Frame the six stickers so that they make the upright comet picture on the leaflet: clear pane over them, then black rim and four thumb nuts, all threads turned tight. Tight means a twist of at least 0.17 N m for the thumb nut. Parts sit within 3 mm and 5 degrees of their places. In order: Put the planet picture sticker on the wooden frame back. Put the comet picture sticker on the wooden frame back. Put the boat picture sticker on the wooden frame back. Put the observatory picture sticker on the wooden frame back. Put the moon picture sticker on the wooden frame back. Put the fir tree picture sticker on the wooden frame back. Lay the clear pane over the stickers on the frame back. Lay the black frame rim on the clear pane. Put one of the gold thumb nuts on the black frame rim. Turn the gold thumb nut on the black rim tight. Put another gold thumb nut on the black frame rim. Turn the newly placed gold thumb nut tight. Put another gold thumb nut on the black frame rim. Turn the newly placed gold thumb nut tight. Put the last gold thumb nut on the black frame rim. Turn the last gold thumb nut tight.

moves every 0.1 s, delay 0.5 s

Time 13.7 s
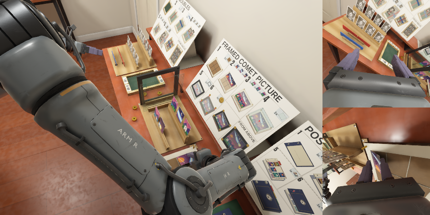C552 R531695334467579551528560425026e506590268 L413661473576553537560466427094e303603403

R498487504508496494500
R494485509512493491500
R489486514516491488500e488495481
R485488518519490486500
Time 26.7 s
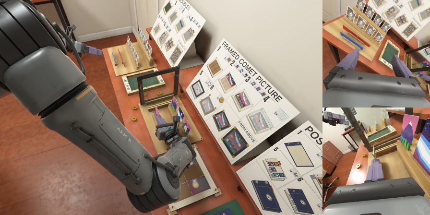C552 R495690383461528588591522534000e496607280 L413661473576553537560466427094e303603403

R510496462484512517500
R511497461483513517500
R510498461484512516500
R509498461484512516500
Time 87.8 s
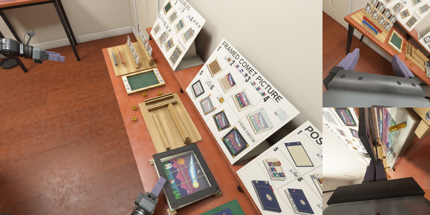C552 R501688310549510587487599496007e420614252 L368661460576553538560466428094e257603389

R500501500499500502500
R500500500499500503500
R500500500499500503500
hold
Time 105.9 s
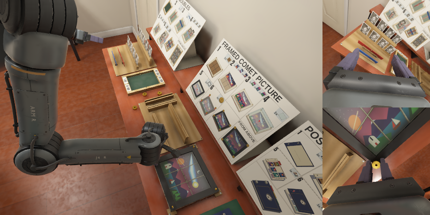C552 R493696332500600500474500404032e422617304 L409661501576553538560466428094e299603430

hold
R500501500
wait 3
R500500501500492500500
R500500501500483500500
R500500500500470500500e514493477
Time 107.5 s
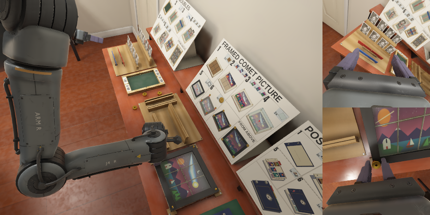C552 R493697333500600499551500414031e434611286 L409661501576553538560466428094e299603430

R501500500500491500500
R499500500
R500500500500500500500
hold
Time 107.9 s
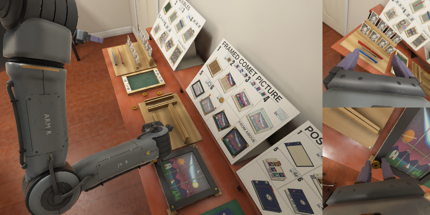C552 R493697332500600500592500460031e443605279 L409661501576553538560466428094e299603430

R500500500500500500492
hold
hold
R500500500500523500500e483510510
R500500500500545500500
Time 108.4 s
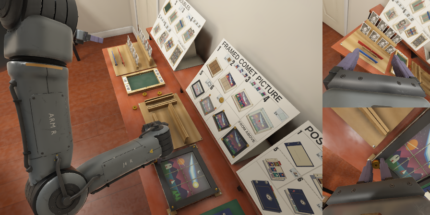C552 R493696332500600500597500475024e448602276 L409661501576553538560466428094e299603430

R500500501500552500500e468519525
R500500500500552500500
R500500501500552500500e469518531
R500500501500552500500
R500500501500552500500e472517539
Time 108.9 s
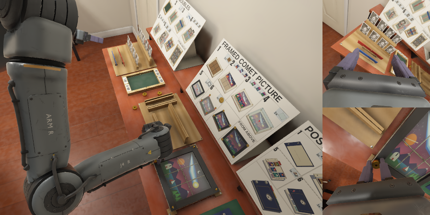C552 R493696332500600500588500452024e445604277 L409661501576553538560466428094e299603430

R500500500500552500500
R500500501500552500500e475512544
R500500501500548500510
R500500501500530500507
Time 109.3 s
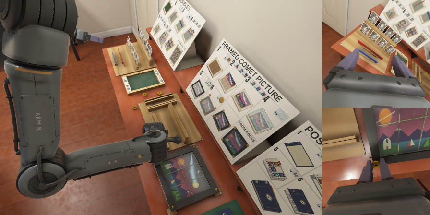C552 R493696332500600500517500402024e429614293 L409661501576553538560466428094e299603430

R500500501500511500500
hold
R500500501500500500500
hold
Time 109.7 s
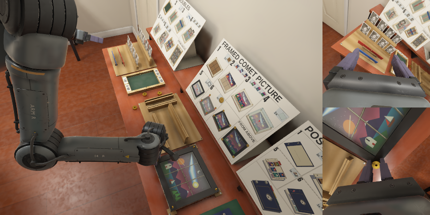C552 R493697332500600500444500417024e418619311 L409661501576553538560466428094e299603430

hold
hold
hold
R500500500500493500500
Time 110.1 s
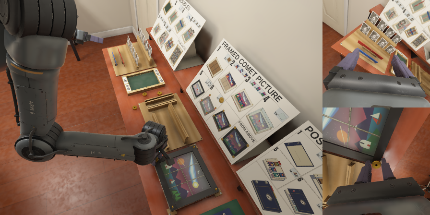C552 R493697333500600500436500423031e417619313 L409661501576553538560466428094e299603430

R500500500500483500500
R500500499500469500500e512496476
R501500499500458500500
R500500500500453500500e522490462
R500500500500452500500
R500500500501452500500e525485466
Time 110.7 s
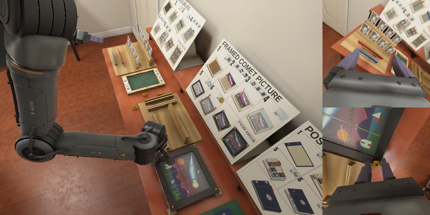C552 R493697333500600500442500418031e418619310 L409661501576553538560466428094e299603430

R500499500501453501500
R500500500500453500500e527484472
R500500500500452500500
R499500500500452500500e528482477
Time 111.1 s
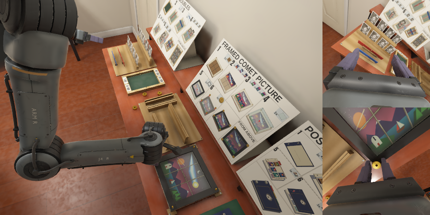C552 R493697332500600499494499400031e425616298 L409661501576553538560466428094e299603430

R501499500501453500500
R500500500501453501500e529482483
R500500500500456500486
R500500500500472500500
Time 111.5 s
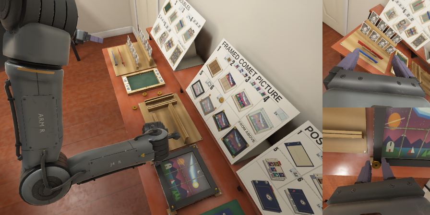C552 R493697332500600499570499428031e440607281 L409661501576553538560466428094e299603430

Re512493495
R500500500500499500500
R501500500500500500500
hold
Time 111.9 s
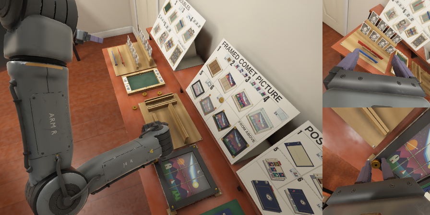C552 R493696332500600500599500484031e450601275 L409661501576553538560466428094e299603430

R500500500500500500492
hold
hold
R500500500500520500500e502499500
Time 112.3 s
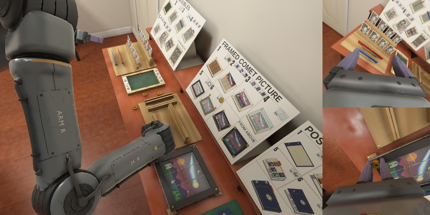C552 R493696332500600500600500510024e456597272 L409661501576553538560466428094e299603430

R501500500500540500500
R501500500500547500500
R500500500500547500500e470518514
R500500500500547500500
R500500501500547500500e469518519
R500500501500547500500
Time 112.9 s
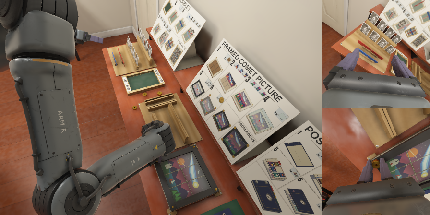C552 R493696332500600500598500480024e455598273 L409661501576553538560466428094e299603430

R500500501500547500500e471517524
R500500501500546500500
R500500501500546500500e473516530
R501500501500547500500
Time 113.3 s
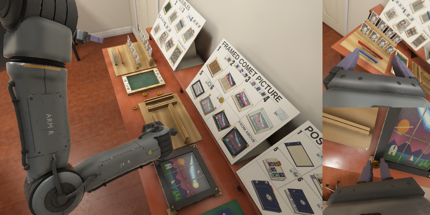C552 R493696332500600500567500426024e445604277 L409661501576553538560466428094e299603430

R501500501500547500500e475514536
R501500501500547500500
R500500500500543500510e479510536
R500500500500527500507
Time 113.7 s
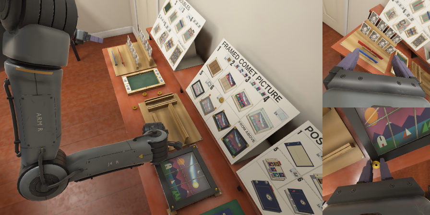C552 R493697332500600500501500400024e433611288 L409661501576553538560466428094e299603430

R500500501500510500500
hold
hold
hold
